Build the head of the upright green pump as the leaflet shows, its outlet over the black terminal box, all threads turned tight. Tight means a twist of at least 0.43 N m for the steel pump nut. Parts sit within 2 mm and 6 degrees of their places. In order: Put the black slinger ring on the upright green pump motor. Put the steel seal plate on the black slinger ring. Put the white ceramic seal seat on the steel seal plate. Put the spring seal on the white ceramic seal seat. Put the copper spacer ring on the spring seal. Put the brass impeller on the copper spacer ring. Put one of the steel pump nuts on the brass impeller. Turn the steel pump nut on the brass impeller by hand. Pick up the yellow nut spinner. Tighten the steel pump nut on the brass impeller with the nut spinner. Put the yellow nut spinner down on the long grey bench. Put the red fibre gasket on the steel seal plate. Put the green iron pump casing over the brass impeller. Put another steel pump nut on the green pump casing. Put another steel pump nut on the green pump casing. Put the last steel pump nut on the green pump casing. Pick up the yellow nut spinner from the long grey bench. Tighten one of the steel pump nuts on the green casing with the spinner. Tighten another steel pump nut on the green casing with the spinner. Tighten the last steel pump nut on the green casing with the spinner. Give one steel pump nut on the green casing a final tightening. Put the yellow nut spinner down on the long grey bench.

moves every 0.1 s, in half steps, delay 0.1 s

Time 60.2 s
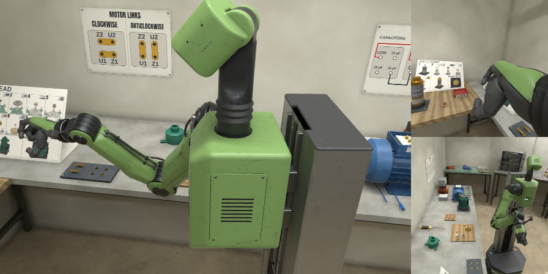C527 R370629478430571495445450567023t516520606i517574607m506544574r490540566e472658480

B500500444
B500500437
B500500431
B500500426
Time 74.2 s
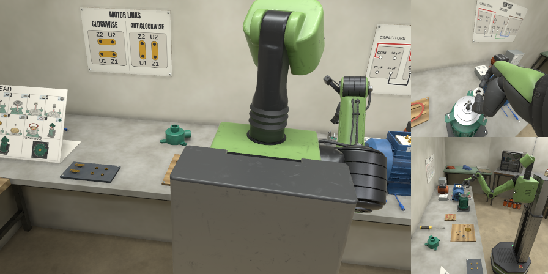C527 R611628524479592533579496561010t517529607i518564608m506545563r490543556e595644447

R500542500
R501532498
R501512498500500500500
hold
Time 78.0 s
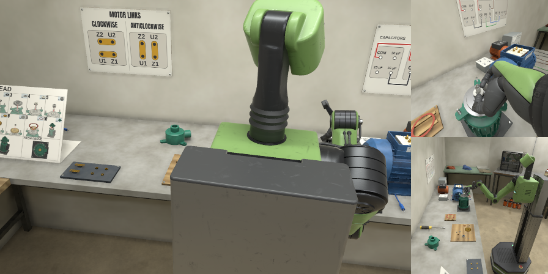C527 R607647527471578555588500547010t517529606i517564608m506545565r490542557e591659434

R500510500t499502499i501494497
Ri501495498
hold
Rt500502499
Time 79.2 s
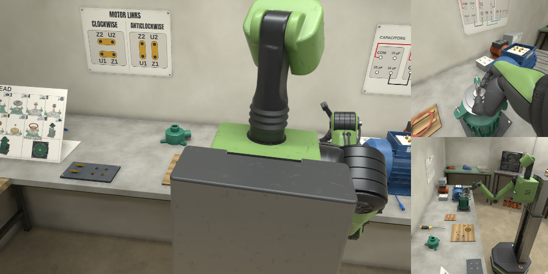C527 R607648527471579554588500547016t516526607i517568608m506545565r490542558e590659433

Ri500501499r500499505
Rm500500504r500499504
hold
Rm500500502
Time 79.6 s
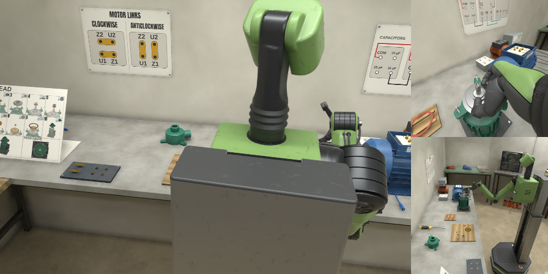C527 R607648527471579554588500547020t517523607i517571607m506544573r490540565e590659433

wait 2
R500478500t500499500i500501500
R500456500500500500500
R500434504505500498500
R502426511510500497500
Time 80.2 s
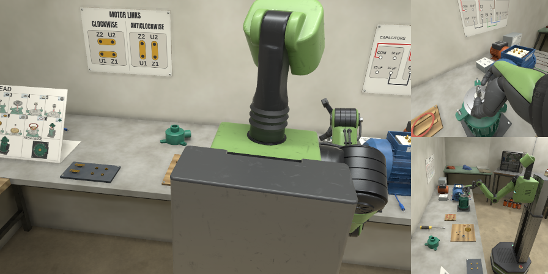C527 R607644527471579555588500547021t517522607i517572607m506544574r490540566e591658435

R503430520517498494500
R503442527524496492500
R502450529529496492500
R501456524527496491500
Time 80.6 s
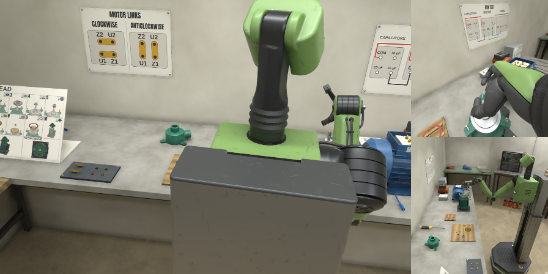C527 R608630531473573563587491548021t517522607i517572607m506544574r490540566e592653440

R501472513517498494500
hold
R500500500502500501500
hold
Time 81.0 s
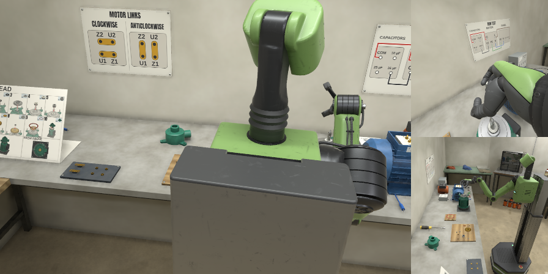C527 R608623535475565571586481547021t517522607i517572607m506544574r490540566e592653440

B500500501
B500500506
B500500516
B500500529
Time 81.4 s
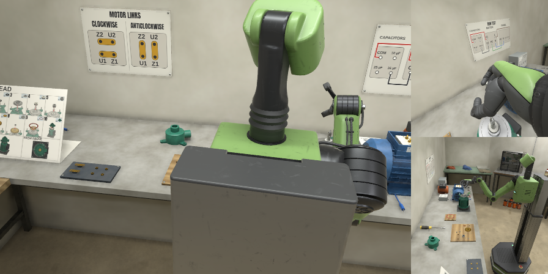C527 R607624536474565571586481548021t517522607i517572607m506544574r490540566e591653441

R497500503 B500500540
B500500550
R497500501 B500500559
R498500499 B500500568
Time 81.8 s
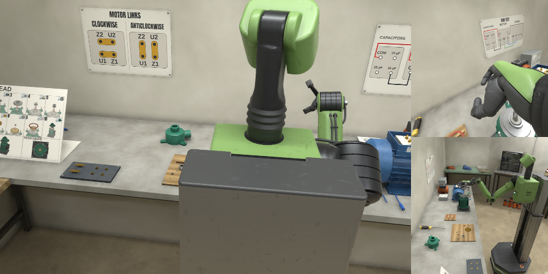C527 R590624544467565568580481557021t517522607i517572607m506544574r490540566e584653447

B499500573
R497498501 B499500578
R498498499500500500500 B499500581
B500500582
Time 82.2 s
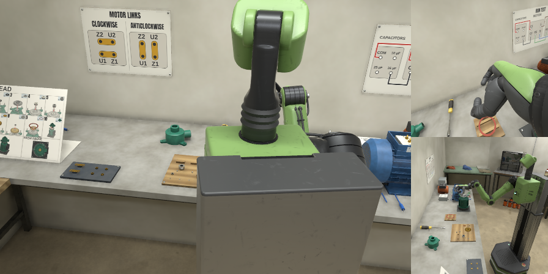C527 R548623555451565558564481574021t517522607i517572607m506544574r490540566e563653461

B499500581
B499500577
B499500573
B499500568
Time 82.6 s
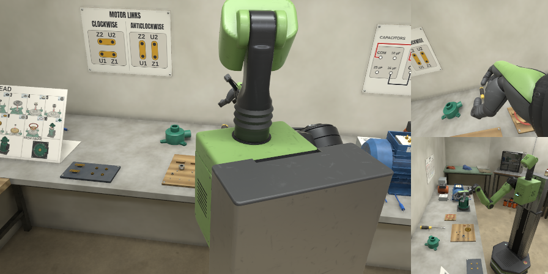C527 R511624557441565547548482586021t517522607i517572607m506544574r490540566e547653467

B499500560
R500500500 B499500551
B500500540
R502500501 B500500529
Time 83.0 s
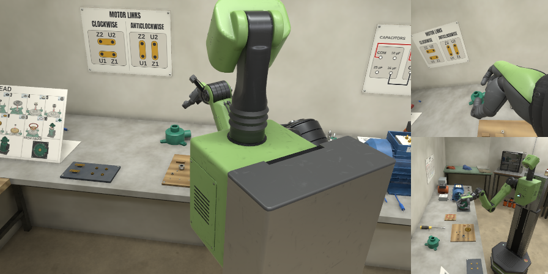C527 R476624551433565535530481593021t517522607i517572607m506544574r490540566e528653470

R502500501 B500500517
R504500501
hold
hold
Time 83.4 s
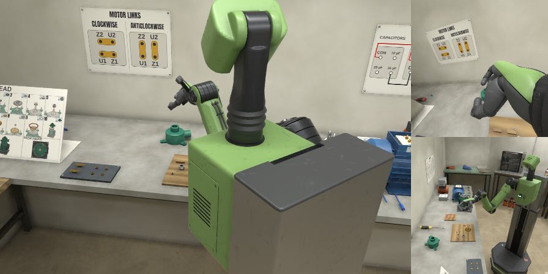C527 R468624549431565532527481595021t517522607i517572607m506544574r490540566e525653471

hold
R498500499500500500500
hold
hold
R504526501496500494500
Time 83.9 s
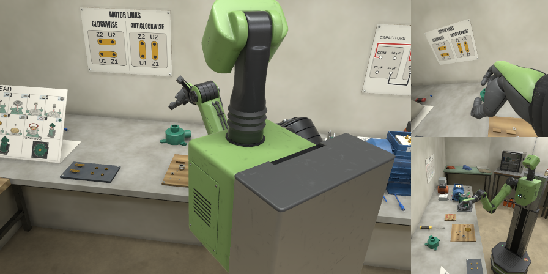C527 R469624549431565532527481595021t517522607i517572607m506544574r490540566e525653471

R507554505490500488500
R510582506485500484500
R514594503484498481500
R519602501483498478500
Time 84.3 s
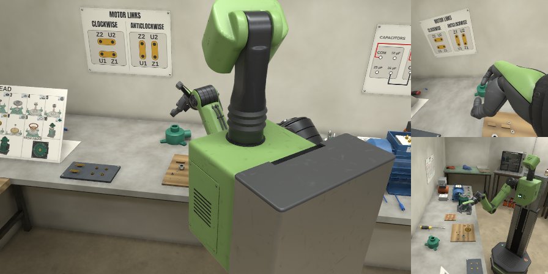C527 R470633550436572528525485596021t517522607i517572607m506544574r490540566e527655469

R522602498483498478500
R524604494483498478500
R524602492482498480500
R523600491485498484500
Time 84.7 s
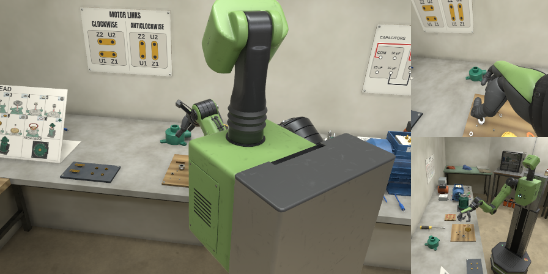C527 R475656549448583517522494597021t517522607i517572607m506544574r490540566e531659466

R518594492490498488500
R510580495494498493500
R505562498497498497500
R500532500
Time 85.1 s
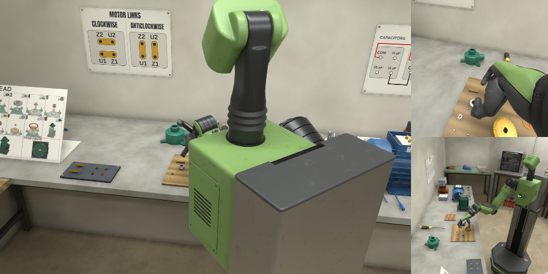C527 R479675547455589509520500598021t517522607i517572607m506544574r490540566e534663462

R500512500
hold
hold
R490518503500498500500
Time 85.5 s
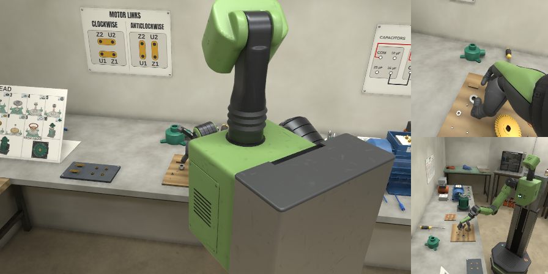C527 R479680547456589509520500598021t517522607i517572607m506544574r490540566e534664460

R481538505500494500500
R479548505500494500500
R486544503502496501500
R494538500
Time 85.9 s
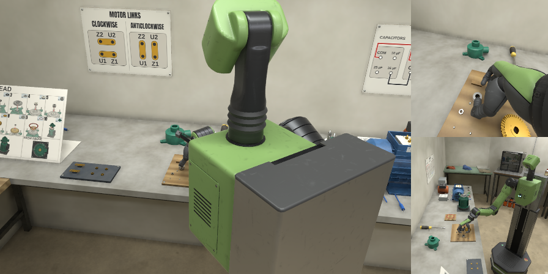C527 R476686548455589507517500599021t517522607i517572607m506544574r490540566e533664460

R498528499500498500500
R500516500
R500506500
hold
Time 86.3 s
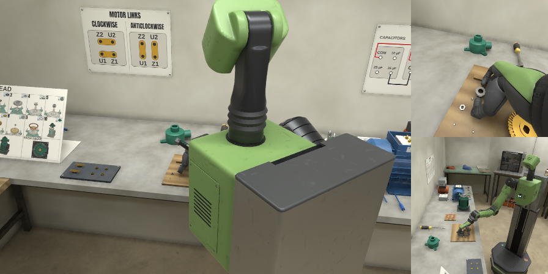C527 R475692548455589507515500599021t517522607i517572607m506544574r490540566e533665459

hold
Rt501505500i501495500
hold
hold
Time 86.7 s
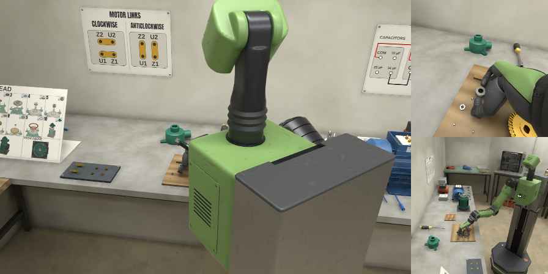C527 R475692548455589507515500599018t517524607i517570607m506544574r490540566e533665459

Rt500502500i500495501
hold
Rt500502500i500495500
Rt500503500i501494500
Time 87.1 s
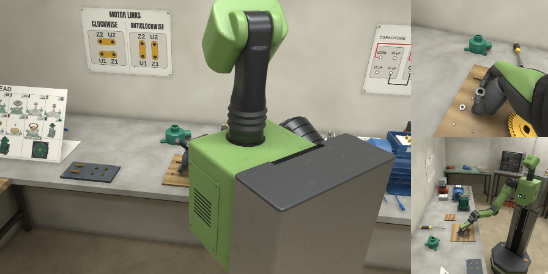C527 R475692548455589507515500599012t517527607i518564608m506544574r490540566e533665459

Rt500501499i500499499
Rt500501498i501497498m500500499r500500499
Rt500505497i501495496m500500497r500500497
Rt500507497i501493496
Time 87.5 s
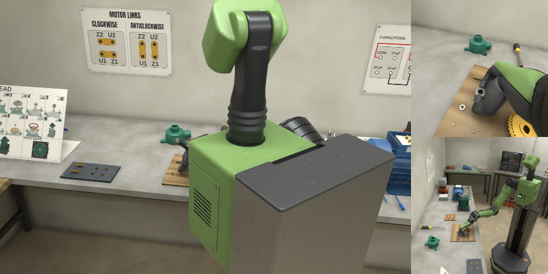C527 R475692548455589507515500599010t517528606i518562608m506544574r490540565e533665459

Rt500506498i501493497m500500497r500500497
Rt500506498i501491497m500500497r500500497
Rm500500497
Rt500506497m500500497r500500497
